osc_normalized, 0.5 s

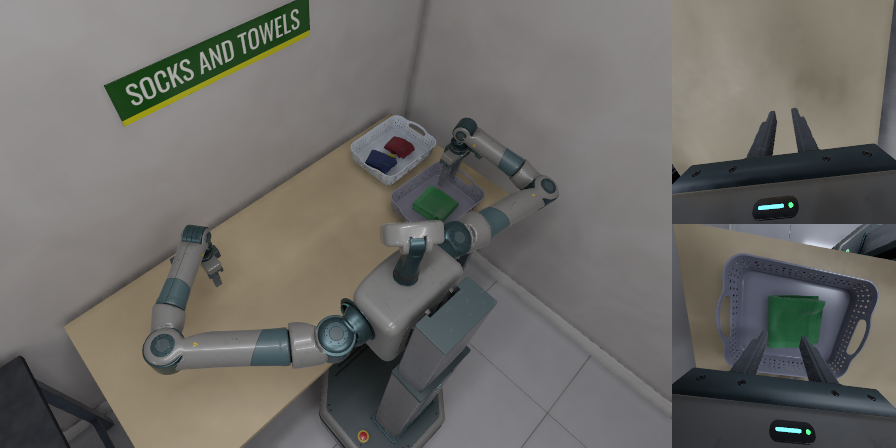R 327 -597 153, 1 5 -100, 0 100 5, 60. L 563 352 141, -1 0 -100, 100 -2 -1, 28. Base. Camera -237 527 1487, 42 -39 -82, -66 -75 1

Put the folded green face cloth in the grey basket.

[-0.003, 0.009, 0.007, 0.000, 0.000, 0.000, 0.06, 0.000, 0.000, 0.000, 0.000, 0.000, 0.000, 0.56, 0.000, 0.000, 0.000]
